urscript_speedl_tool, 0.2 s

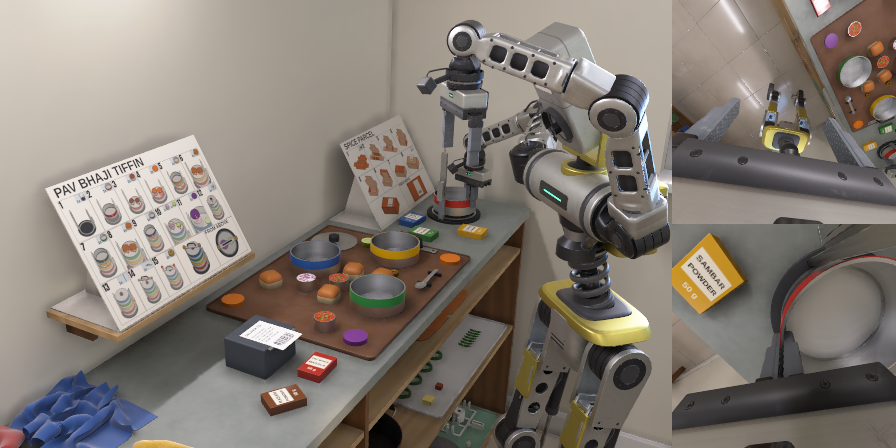R 434 870 2260, 0 100 0, -66 0 75, 3. L 236 421 1381, 0 100 0, -25 0 97, 110. Base. Camera 928, 0 38 92, 100 0 0

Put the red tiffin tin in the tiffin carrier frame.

speedl(in_tool([0.001, 0.007, 0.034, 0.00, 0.00, 0.00]), a=5) # right
rq_move(255) # right
speedl(in_tool([0.000, 0.000, 0.000, 0.00, 0.00, 0.00]), a=5) # left
rq_move(0) # left
set_base([0.000, 0.000, 0.00])
